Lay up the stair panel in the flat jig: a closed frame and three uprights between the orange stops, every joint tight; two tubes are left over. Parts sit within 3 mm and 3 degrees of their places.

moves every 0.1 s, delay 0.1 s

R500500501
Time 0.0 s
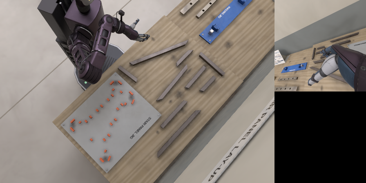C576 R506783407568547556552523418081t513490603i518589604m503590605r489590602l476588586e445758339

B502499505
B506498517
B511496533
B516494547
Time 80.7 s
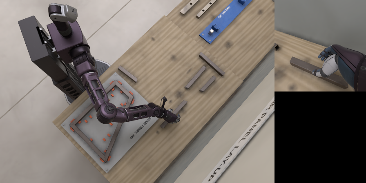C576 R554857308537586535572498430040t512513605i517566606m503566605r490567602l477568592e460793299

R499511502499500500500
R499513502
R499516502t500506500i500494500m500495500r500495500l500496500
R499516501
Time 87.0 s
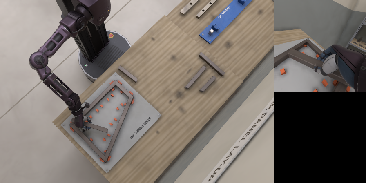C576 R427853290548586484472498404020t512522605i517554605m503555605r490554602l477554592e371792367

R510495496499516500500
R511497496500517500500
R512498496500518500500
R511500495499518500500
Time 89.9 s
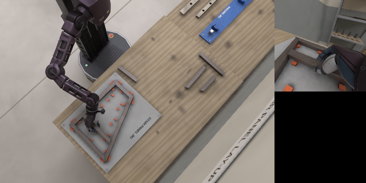C576 R437863286535586463433496426020t512522605i519555606m503555606r490554602l477553592e383821362

R500504502
R500503501
R500502501
hold
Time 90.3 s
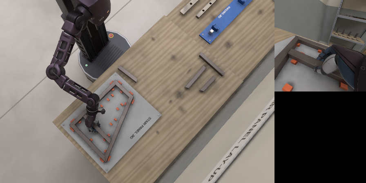C576 R437865287536586463433496426020t512522605i519555606m503555606r490554602l477553592e384822362

hold
R500499501t501519494i499490497r500498499l501499500
R500500501t500508498i499496499m500499499r500499500
Rt500499500i500501500m500501500r500501500l500501500
Rt500497500i500503500m500503500r500503500l499503500
Rt500496500i501505500m500505500r500505500l499505500
Rt499491499i500511499m500510500r500510500l500512500
Rt500493500i500508500m500508500l500511500
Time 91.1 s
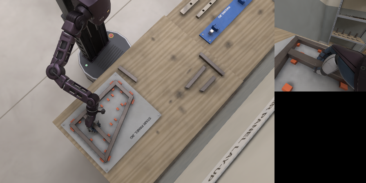C576 R437866287536586463433496426026t513519605i519557606m503557605r490557602l477556592e384822362

Rt500496500i499505500m500505500
hold
R501496501i499501500m500501500r500502500l500502500
R501489501
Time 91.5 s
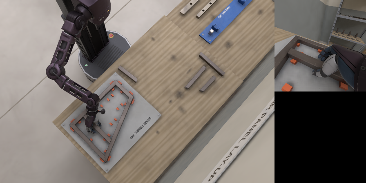C576 R437866287536586463433496426040t512512605i518565606m503565605r490565602l477566592e384822362

R502481501500499501500m500501500
R508474503503495503500
R516472504506492506500
R522478505507489509500e517497492
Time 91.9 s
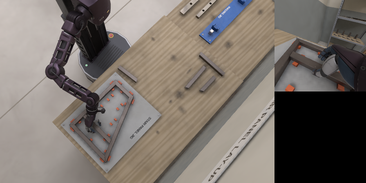C576 R437861287535586464434495425040t512513605i518566606m503566605r490566602l477568592e384820362

R525487505508487511500e522497491
R527493506508486512500e524496491
R527495506508486512500e526492490
R527496506507485513500e525486490
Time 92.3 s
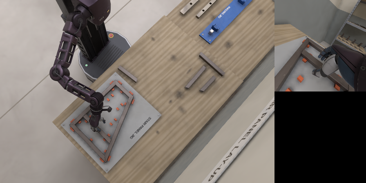C576 R447854289527594480449496414041t513513605i518566606m503566605r490566602l477568592e392818358

R527497507506485513500e524482491
R526497507505486513500e525481492
R526498507505486513500e527482493
R526498506504486513500e527483495
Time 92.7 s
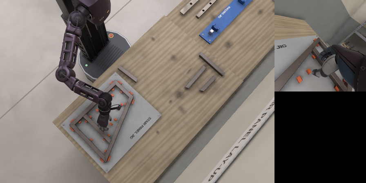C576 R456853291514599492465497406041t513513605i518566606m503566605r490566602l477568592e402812355

R526498507503486514500e530487496
R526499508502486514500e531488497
R526500508502486514500e531491499
R527500507501486514500e531492501
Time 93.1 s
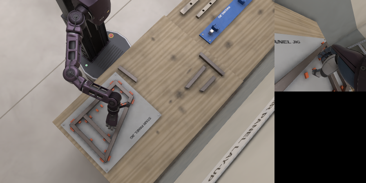C576 R467853294494600498487498401041t513513605i518566606m503566605r490566602l477568592e413807353

R527500508501486514500e532492502
R526500509500486514500e531493503
R526500509499486514500e531492504
R526501509498486514500e530493506
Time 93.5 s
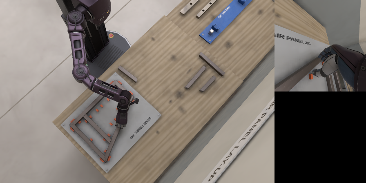C576 R475853296477597498504499400041t513513605i518566606m503566605r490566602l477568592e426803354

R526501509497486514500e531494507
R526502509497486514500
R525503509497486514500
R525504509496486513500
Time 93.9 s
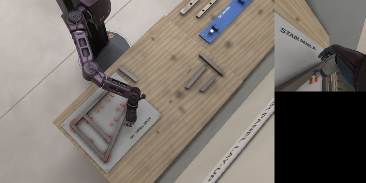C576 R486854299458590488525499403041t513513605i518566606m503566605r490566602l477568592e438801357

R523504508496488511500
R516506506496491508500
R509506505497494505500
R504504503e507492503
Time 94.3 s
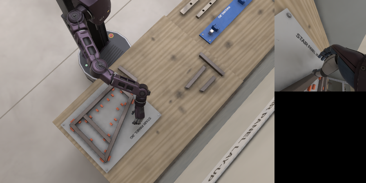C576 R494855301448582477540500408041t513513605i518566606m503566605r490566602l477568592e448803360

hold
R500498501500500500500
hold
hold
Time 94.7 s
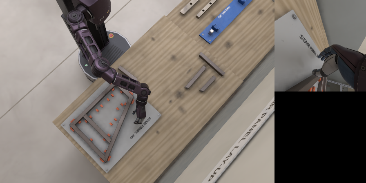C576 R496857302446580474544500410041t513513605i518566606m503566605r490566602l477568592e450801361

hold
hold
hold
R499498502
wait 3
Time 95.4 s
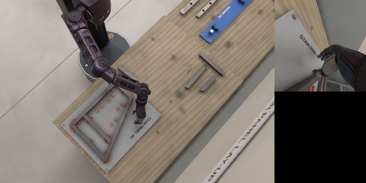C576 R496856302446580474544500410041t513513605i518566606m503566605r490566602l477568592e449801361

B501501502
B504508511
B510519527
R503499503 B516531543
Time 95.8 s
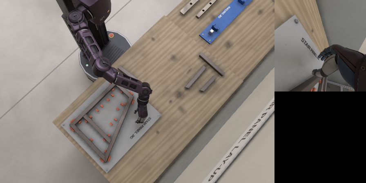C576 R501856304447581473546500411041t513513605i518566606m503566605r490566602l477568592e452801362

B521540556
B523547565
B524550569
B524548566
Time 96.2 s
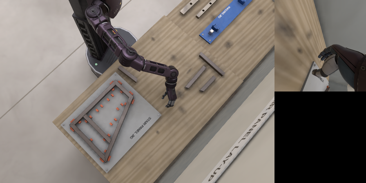C576 R549857330453580464561500420041t513513605i518566606m503566605r490566602l477568592e486801377

B522543560
B518536551
B513527538
B508515522
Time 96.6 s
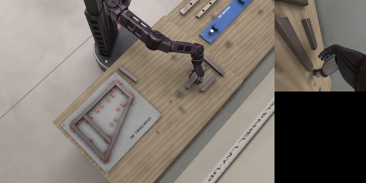C576 R589856363459580456573500432041t513513605i518566606m503566605r490566602l477568592e521801399

hold
hold
hold
hold
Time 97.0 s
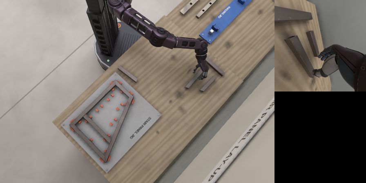C576 R593856368461580455575500434041t513513605i518566606m503566605r490566602l477568592e527801405

hold
hold
hold
hold
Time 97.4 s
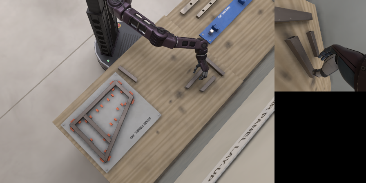C576 R593856368461580455575500434041t513513605i518566606m503566605r490566602l477568592e528801405

hold
hold
R499505502
R499510502
R500514501
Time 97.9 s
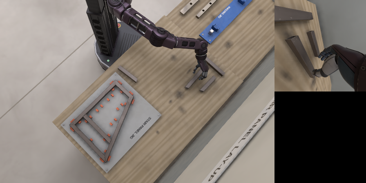C576 R593857368461580455575500434041t513513605i518566606m503566605r490566602l477568592e528801405

R500514501500501500500
R500515502
R499517502t500506500i500494500m500495500r500495500l500495500
R499516501
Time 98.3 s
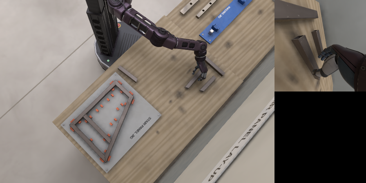C576 R593864368460580456574500433040t513513605i518566606m503566605r490566602l477568592e529805407

R499514501i500494500m500495500r500495500
R499509501t500506500i500494500m500494500r500495500l500495500
R499505501t500506500i500494500m500495500r500495500l500495500
R499502501t500506500i500494500m500494500r500495500l500495500
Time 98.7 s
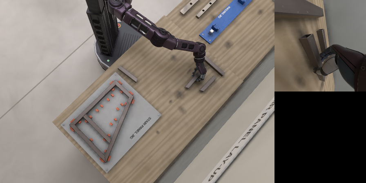C576 R593869368460580456574500433026t513520605i518558606m503559606r490560602l477561592e530808408

R500501501t500506500i500498500m500494500r500495500l500495500
Rt500505498i500496498m500498499r500493500l500493500
R499500502t501512496i500492497m500497498
Rt502518494i500489497m500496498
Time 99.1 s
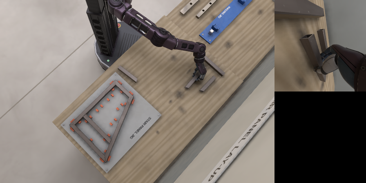C576 R593869368460580456574500433022t512522605i518556605m503557606r490553602l477554592e530809409

Rt503519494m500495498r500497499
Rr500496499
Ri499489497m501495498
hold
R499498501
R499494501
R499487501
